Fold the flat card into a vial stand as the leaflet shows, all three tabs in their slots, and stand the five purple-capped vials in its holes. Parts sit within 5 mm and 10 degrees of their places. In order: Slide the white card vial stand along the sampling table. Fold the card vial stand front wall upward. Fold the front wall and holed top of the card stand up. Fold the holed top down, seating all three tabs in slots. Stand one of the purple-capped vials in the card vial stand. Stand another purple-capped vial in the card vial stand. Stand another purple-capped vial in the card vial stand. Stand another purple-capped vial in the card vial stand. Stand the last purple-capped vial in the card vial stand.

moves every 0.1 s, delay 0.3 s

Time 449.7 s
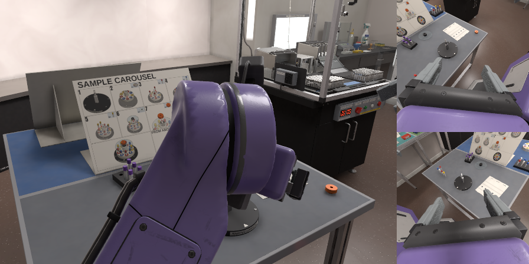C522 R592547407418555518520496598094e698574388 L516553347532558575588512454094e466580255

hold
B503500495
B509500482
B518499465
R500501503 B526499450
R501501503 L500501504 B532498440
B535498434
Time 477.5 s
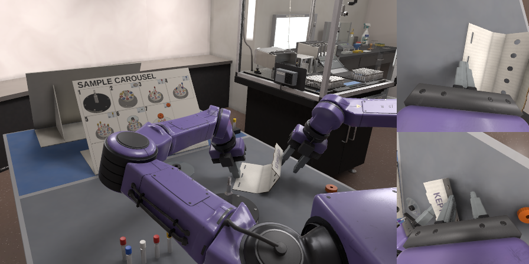C522 R567617468467590529587541473036e663563421 L529624467534590529592474472000e466566380

R485493505
R481493507500500502500
R478495509501500503500
R476498510502500505500
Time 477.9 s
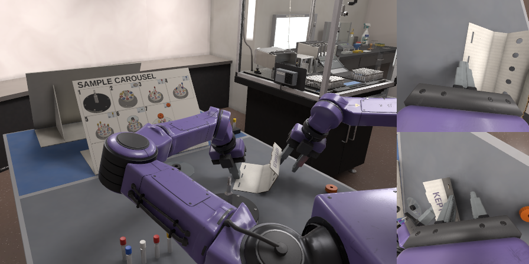C522 R565616468467590529587541473036e661562421 L529625467534589529592474471000e466567381

R476501509502500506500
R478505509502500506500
R481508507502500505500
R485509506501500504500
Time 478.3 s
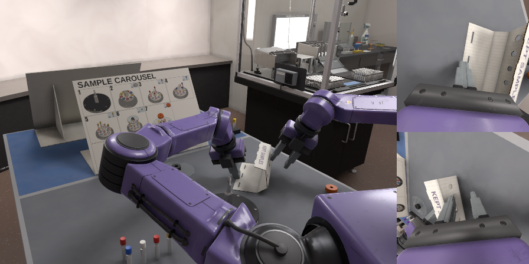C522 R559614470464589529586543473036e656562422 L529625467534589529592474471000e466567381

R490507504
hold
hold
hold
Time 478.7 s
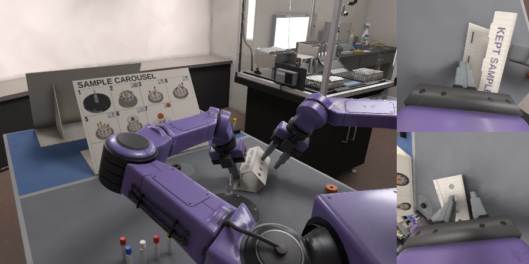C522 R552616472459586531583549474036e652565424 L529625467534589529592474471000e466567381

hold
hold
hold
R497504502500500501500
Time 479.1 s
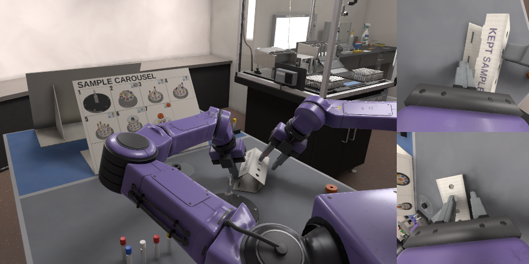C522 R551616472458585531583550474036e652566424 L529625467534589529592474471000e466567381

R495506503501500501493
R493506503
R492505504500500499494
R491503504498500496500
R490502504497500493500
R491501504497500492500
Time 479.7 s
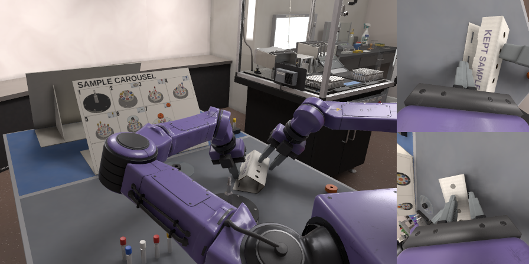C522 R550617473457585532582551474023e651567424 L529625467534589529592474471000e466567381

R491502504497500491500
R492503504497500491500
R492504504497500491500
R494506503497500491500 L501507500499503500500
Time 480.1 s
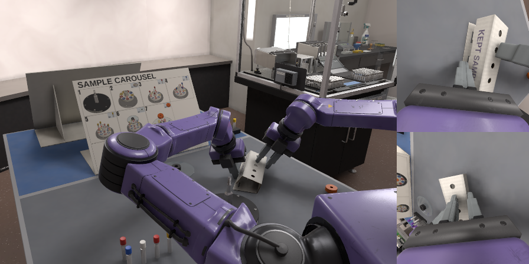C522 R548617474463588529585545473024e646565424 L529625467534589529592474471000e466567381

R495507503498500492500 L501506500499505500500
R497509502498500493500 L501506500499507500500
R498509502498500493500 L501506500499508500500
R499508501 L501506500500508500500
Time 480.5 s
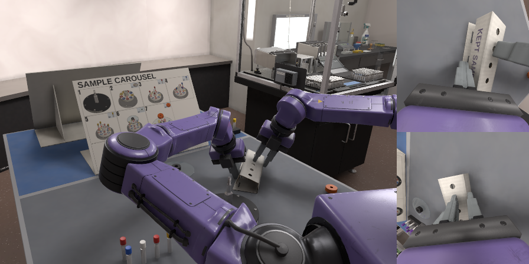C522 R546616474471592527589536472023e638563424 L529625467534589529592475470000e466567381

R499507501 L501507499500508500500
L501507499499509500500
L501506499499510500500
L502507499499511500500
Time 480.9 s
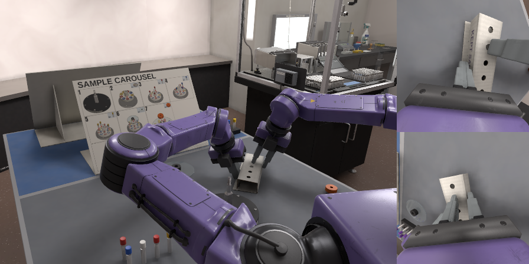C522 R546618474477594525591530472024e633563423 L529625467536589526589475463000e466567381

L502507499499511500500
L502507499499510500500
L501507499499509500500
hold
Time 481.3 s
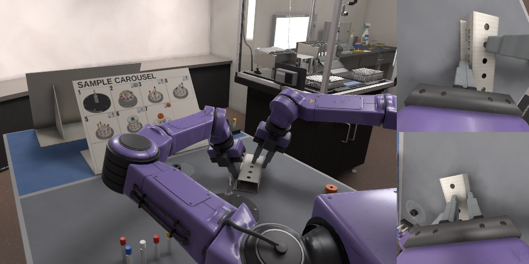C522 R546618474477594525591530472024e633563423 L529625467539589523585475454000e466568382

hold
hold
hold
hold
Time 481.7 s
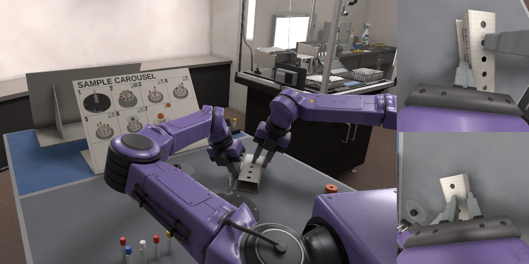C522 R546618474477594525591530472024e633563423 L529625467541589519581474447000e467568383

L500506500499494500500
L500506500499489500500
R500501501 L500506500499489500500
R502495500 L500506500
R508485497500499498500 L499502500
R517474492501498496504 L498496500
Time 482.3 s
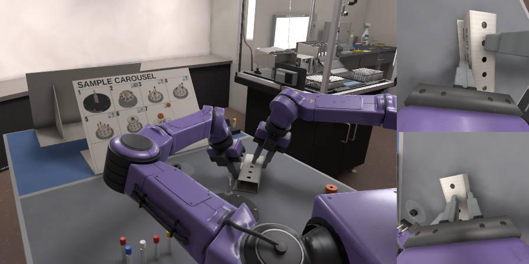C522 R546618474477594525591530472024e633563423 L529625467540589521583475451000e467568382

R529467483502495492500 L494485501499499500500
R539467475504492489507 L489472502500498501500
R549470468505490486500 L479463501500494501500
R555474465505489484504 L469460498499490503510
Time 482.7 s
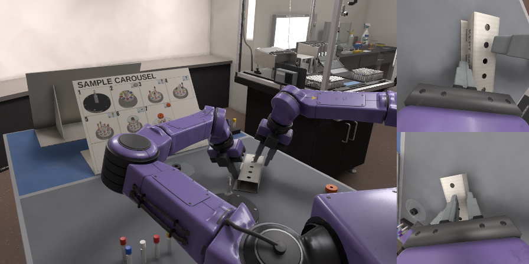C522 R548614473479594525592528473025e635560422 L529625467539589523586474456000e466568382

R557478464505489483500 L457463496499485504507
R554482465504489483500 L447467494499481505505
R545486471504491486500 L442474493499478506500
R533490478502493489500 L439481492498476506500
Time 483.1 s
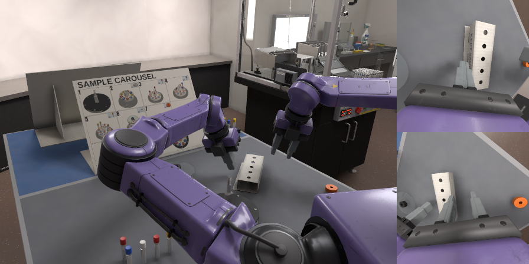C522 R562604465488595529597517483036e646550418 L523615467536590525589475461003e465564379

R520495487 L439489492498476507500
R510498494500498496503 L438495491498476507504
L437498491498476507500
L437498491498476507500
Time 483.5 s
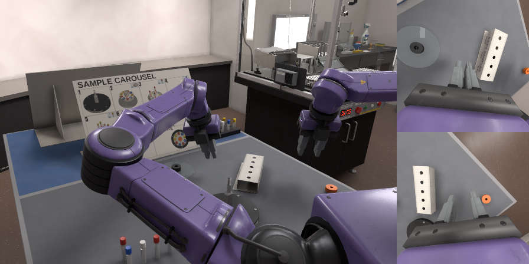C522 R577599456499594534600503494036e657542412 L506605465525592530596480482008e461560370

L438499490499476507500
L438499490499476507505
L438499490499476507500
L438498490498476507500
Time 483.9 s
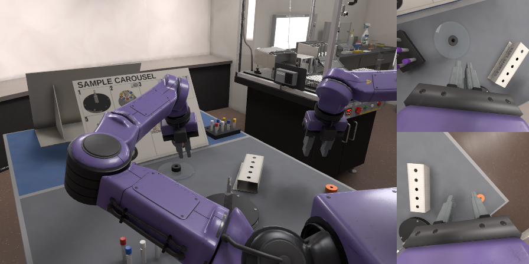C522 R579599455502594534600500496039e658541411 L486604462510594533599486508012e458560363

L439499490498477506500
L442498490498478506503
L453499492499482505500
L465499494499486504500
